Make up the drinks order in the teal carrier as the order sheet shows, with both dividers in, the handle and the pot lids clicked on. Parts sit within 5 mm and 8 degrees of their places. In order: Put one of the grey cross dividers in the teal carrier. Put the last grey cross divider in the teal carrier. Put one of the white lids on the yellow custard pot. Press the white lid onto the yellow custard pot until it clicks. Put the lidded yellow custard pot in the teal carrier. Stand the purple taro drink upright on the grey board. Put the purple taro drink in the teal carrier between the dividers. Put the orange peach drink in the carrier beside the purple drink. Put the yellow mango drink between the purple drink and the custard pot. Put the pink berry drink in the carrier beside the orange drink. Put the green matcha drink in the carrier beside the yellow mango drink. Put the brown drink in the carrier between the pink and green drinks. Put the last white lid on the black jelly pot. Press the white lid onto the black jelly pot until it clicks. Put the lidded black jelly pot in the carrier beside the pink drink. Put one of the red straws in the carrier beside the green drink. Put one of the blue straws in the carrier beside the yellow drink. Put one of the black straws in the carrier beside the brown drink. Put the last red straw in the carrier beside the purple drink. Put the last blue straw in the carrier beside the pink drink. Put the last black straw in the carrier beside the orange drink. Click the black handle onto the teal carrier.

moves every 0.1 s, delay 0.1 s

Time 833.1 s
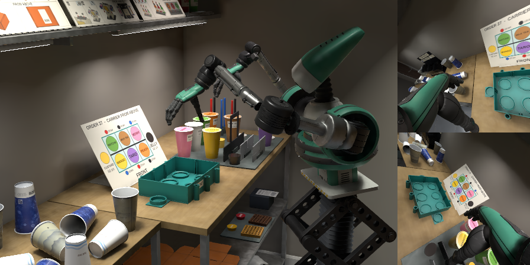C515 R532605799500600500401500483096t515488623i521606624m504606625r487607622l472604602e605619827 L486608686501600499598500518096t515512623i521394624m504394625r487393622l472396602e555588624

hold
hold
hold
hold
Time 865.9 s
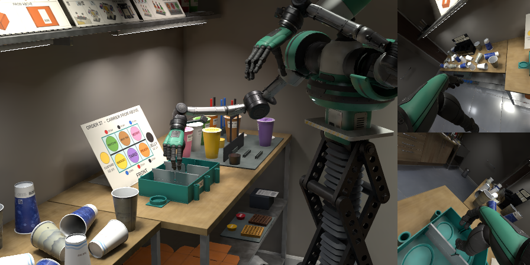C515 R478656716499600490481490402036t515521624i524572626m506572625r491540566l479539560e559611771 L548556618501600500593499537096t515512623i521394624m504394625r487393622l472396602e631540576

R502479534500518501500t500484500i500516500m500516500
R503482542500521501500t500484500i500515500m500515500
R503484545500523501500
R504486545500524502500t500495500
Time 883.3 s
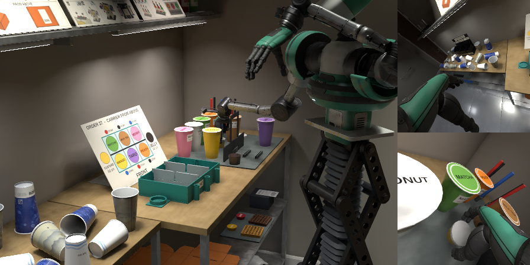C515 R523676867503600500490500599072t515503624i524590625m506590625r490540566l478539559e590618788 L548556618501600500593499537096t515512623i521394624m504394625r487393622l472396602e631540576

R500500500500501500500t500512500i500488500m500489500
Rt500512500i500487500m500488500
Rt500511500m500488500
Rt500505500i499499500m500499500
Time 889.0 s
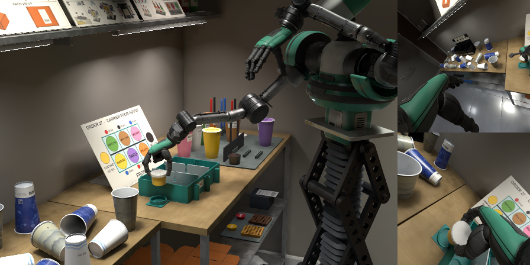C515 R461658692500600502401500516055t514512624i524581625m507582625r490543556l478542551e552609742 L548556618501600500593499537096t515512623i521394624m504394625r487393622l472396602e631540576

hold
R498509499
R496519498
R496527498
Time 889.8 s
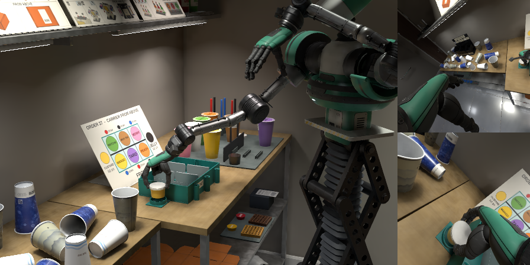C515 R459672691501600502401500516055t515512624i524581625m507582625r490543556l478542551e552608736 L548556618501600500593499537096t515512623i521394624m504394625r487393622l472396602e631540576

R501513501
R501508500
hold
hold
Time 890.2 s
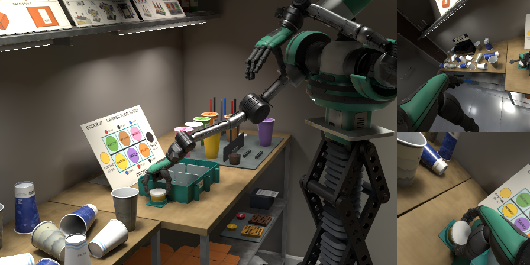C515 R459676691500600502401500516055t515512624i524581625m507582625r490543556l478542551e552607735 L548556618501600500593499537096t515512623i521394624m504394625r487393622l472396602e631540576

R500499500t501517498i499491499m500492499
R500498500t500506500i500497500m500497500
R499497500t500499500i500501500m500501500
R500495500t500499500i500501500m500501500
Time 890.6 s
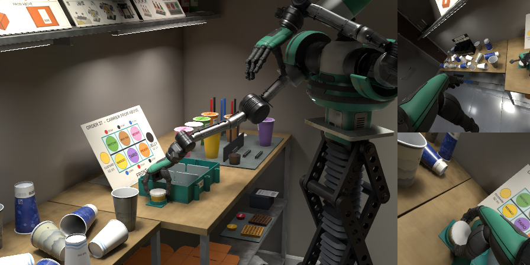C515 R459676691500600502401500516056t514510624i524581625m507582626r490543556l478542551e552608735 L548556618501600500593499537096t515512623i521394624m504394625r487393622l472396602e631540576

R500488500t500499500i500502500m500502500
R500480500t500498500i500502500m500502500
R500470500t500495500i500505500m500505500r500499501l500499501
R501464501t500494500i500507500m500506500r500499504
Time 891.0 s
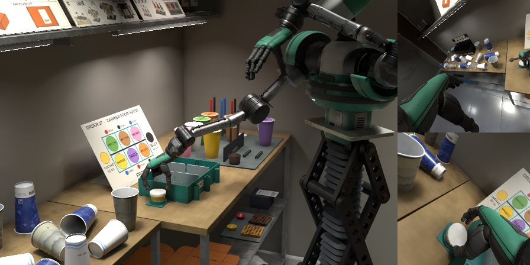C515 R459670691500600502401500516061t514508625i524584625m507585625r490542556l478542551e552608737 L548556618501600500593499537096t515512623i521394624m504394625r487393622l472396602e631540576

R501468501l500499504
R501477500t501498500r500499507l501497505
R500488500l501499506
R499495500r500499505
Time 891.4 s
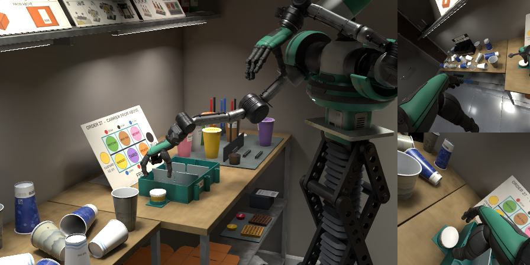C515 R460658691500600502401500516072t515503625i524590625m507590625r490541564l478539557e552608740 L548556618501600500593499537096t515512623i521394624m504394625r487393622l472396602e631540576

Rr500500502l500500503
hold
hold
Rt500495500i500507499m500503500r500500501
Rt499482497i499520494m499514497r500501515l501500505
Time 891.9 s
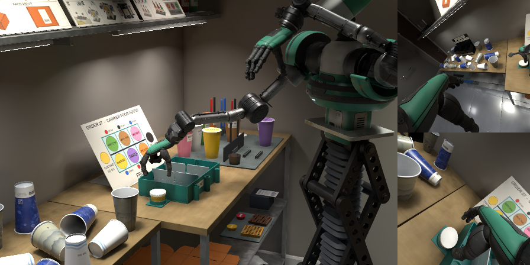C515 R459658691500600502401500516075t515502625i524592625m507591625r490540566l478539559e551608740 L548556618501600500593499537096t515512623i521394624m504394625r487393622l472396602e631540576

Rt498472491i498530487m498524492r497525542l499507530
Rt500469484i497529485m498531486r496566544l495541545
Rt500478485i498520488r496580521l489578522
Rm499515490r501557498l491575492
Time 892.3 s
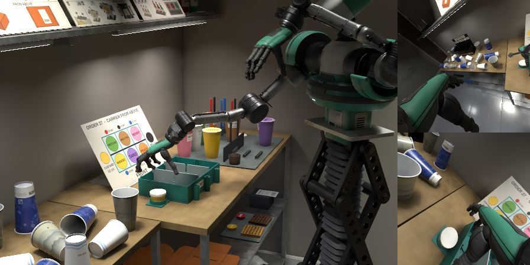C515 R459658691500600502401500516096t514471614i522624611m505620615r486585616l474563603e551608740 L548556618501600500593499537096t515512623i521394624m504394625r487393622l472396602e631540576

Rt501495495i500503497l498539482
Rt501499498m500504498r502513493l501512489
R500498501t501503502i500496504m500498503r500502501l503498502
R501492506t500508507i500490508m500492508r500494506l502492508
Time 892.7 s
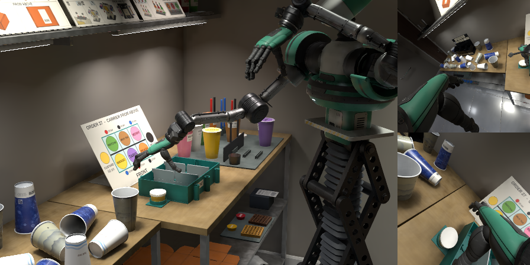C515 R459658691500600502401500516096t515464607i521629607m504630608r488628606l470622587e551608740 L548556618501600500593499537096t515512623i521394624m504394625r487393622l472396602e631540576

R502485515t500512509i500488510m500488510r500489509l502491509
R503481532t500511508i500487509m500487509r500488509l501491507e502505530
R505481548t500508505i500494504r500495503l500495504
R506483559499500498500t500505503i500494504m500494504r500495503
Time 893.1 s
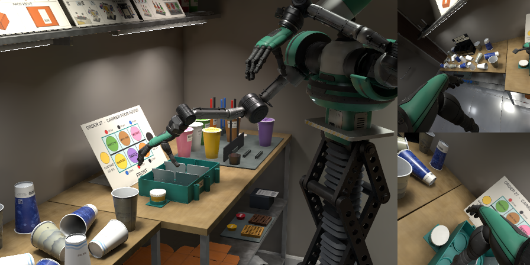C515 R460652701500600502401499516096t516476616i521615619m504616620r488615617l472610598e552609746 L548557618501600500593499537096t515512623i521394624m504394625r487393622l472396602e631540576

R508485562499500497500t500504502m500496502
R510487563500500496500i500499500m500499500
R511488562500500496500t500506501i500492502m500495501
R513489562499500495500t500496497i500499500m500500501
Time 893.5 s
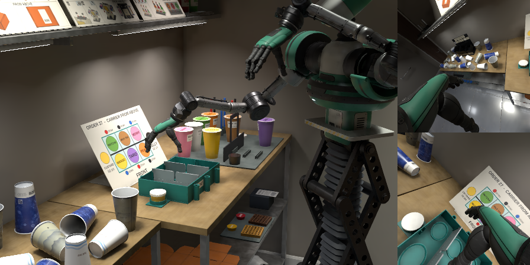C515 R464645729504600501401504516096t515483620i521610621m504611622r488612619l471610599e558611770 L548556618501600500593499537096t515512623i521394624m504394625r487393622l472396602e631540576

R514490561499500495500t500501501m500501500
R516491561499500495500t500513504i500496501m500498500
R518491561499500495500t500528506i499488503m500493500
R520491560499500495500t501535504i499483504m500490502e521486538
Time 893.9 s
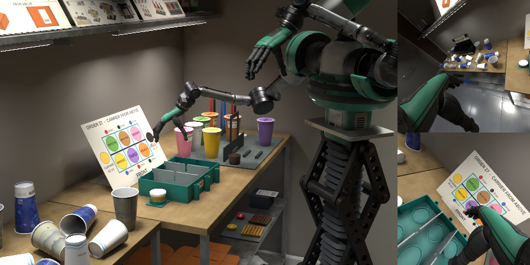C515 R471641755510599499402511516095t515496623i521603623m504608623r488612619l471609599e566608786 L548556618501600500593499537096t515512623i521394624m504394625r487393622l472396602e631540576

R522491559500500495500t500487497i500507498m500504500
R524491558500500495500
R526492557499500495500
R528492556
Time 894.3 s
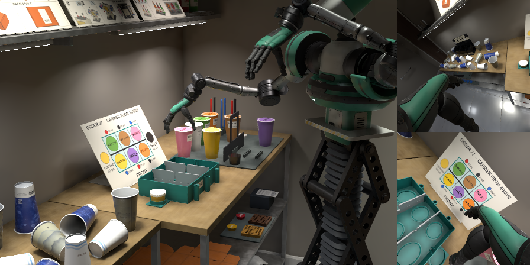C515 R480638777516599498403516516096t515487622i521609622m504611623r488612619l471609599e574604797 L548556618501600500593499537096t515512623i521394624m504394625r487393622l472396602e631540576

R530492555500500497500
R533493554
R535493553500500499500
R537494552500500500500
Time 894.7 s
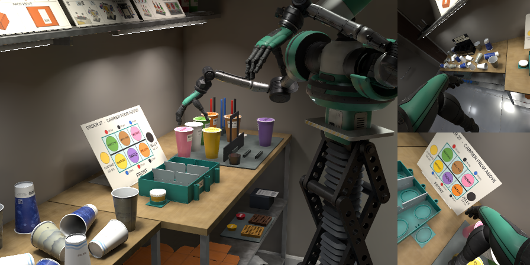C515 R493635800519598498403519516096t515483620i521610621m504611623r488612619l471609599e588602805 L548556618501600500593499537096t515512623i521394624m504394625r487393622l472396602e631540576

R539495550500500501500
R541496549501500501500
R543495548501501502500
R545496547501501503500
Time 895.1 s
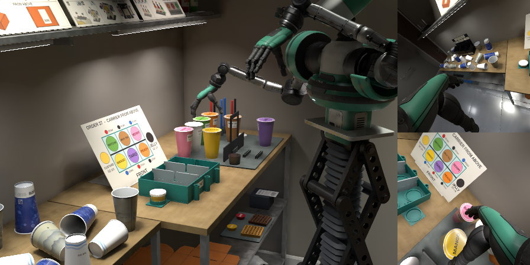C515 R510632821516599498403516516096t515483620i521610621m504611623r488612619l471609599e602605805 L548556618501600500593499537096t515512623i521394624m504394625r487393622l472396602e631540576

R546497545501500504500
R548497543501500504500
R549497542501500504500
R550499540500500504500
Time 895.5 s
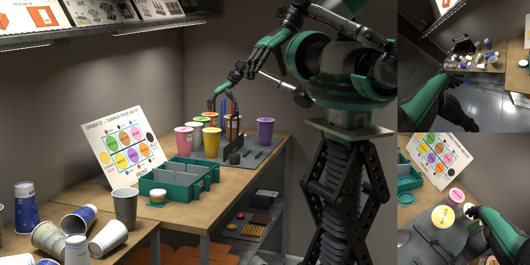C515 R532630841509600499402509516096t515483620i521610621m504611623r488612619l471609599e619607801 L548556618501600500593499537096t515512623i521394624m504394625r487393622l472396602e631540576

R551500539500500504500
R553501537501500504500
R554503536501501503500
R554506534500501502500
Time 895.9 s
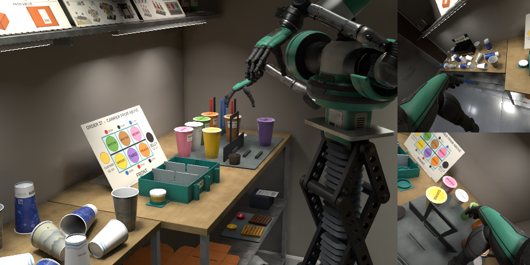C515 R551631855503600499401503516096t515483620i521610621m504611623r488612619l471609599e627607798 L548556618501600500593499537096t515512623i521394624m504394625r487393622l472396602e631540576

R554508532500500502500
R550512528
R545517525501500501500
R535522518
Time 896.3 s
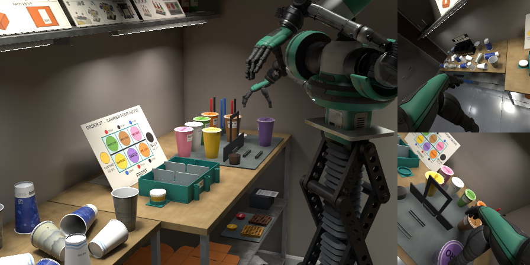C515 R573635868500600499401500516096t515483620i521610621m504611623r488612619l471609599e633606796 L548556618501600500593499537096t515512623i521394624m504394625r487393622l472396602e631540576

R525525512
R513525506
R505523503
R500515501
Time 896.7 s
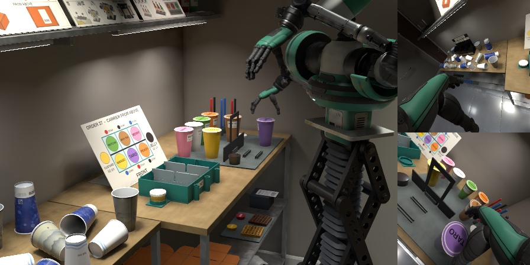C515 R582645872499600500401500516096t515483620i521610621m504611623r488612619l471609599e635606795 L548556618501600500593499537096t515512623i521394624m504394625r487393622l472396602e631540576

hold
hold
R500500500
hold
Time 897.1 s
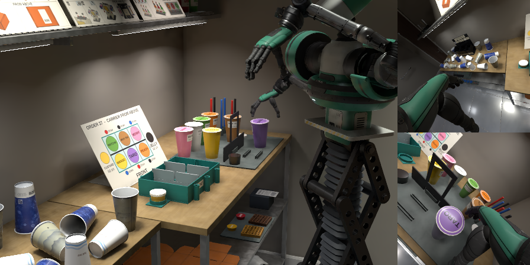C515 R582648873500600500401500516096t515483620i521610621m504611623r488612619l471609599e634607795 L548556618501600500593499537096t515512623i521394624m504394625r487393622l472396602e631540576

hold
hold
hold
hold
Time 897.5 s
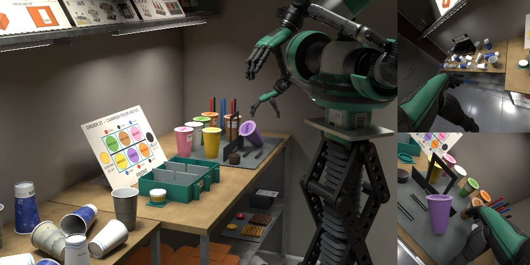C515 R582648873500600500401500517096t515483620i521610621m504611623r488612619l471609599e634607794 L548556618501600500593499537096t515512623i521394624m504394625r487393622l472396602e631540576

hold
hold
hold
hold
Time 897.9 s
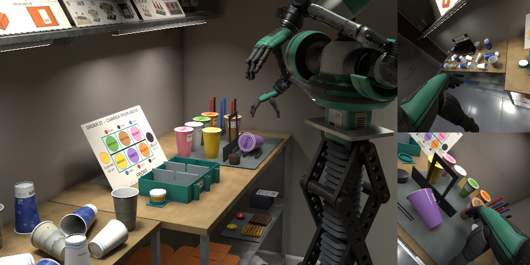C515 R582648873500600500401500516096t515483620i521610621m504611623r488612619l471609599e634607795 L548556618501600500593499537096t515512623i521394624m504394625r487393622l472396602e631540576

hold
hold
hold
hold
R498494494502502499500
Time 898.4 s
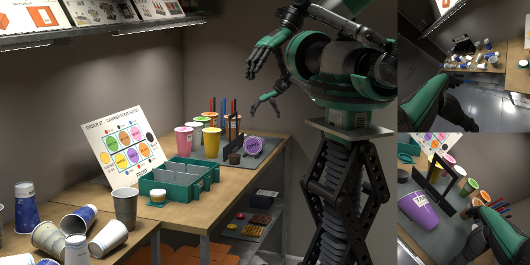C515 R582648873500600500401500516096t515483620i521610621m504611623r488612619l471609599e634607795 L548556618501600500593499537096t515512623i521394624m504394625r487393622l472396602e631540576

R494489486505503498500
R488491471510506495500
R482497458513509493500
R479500452515510492500
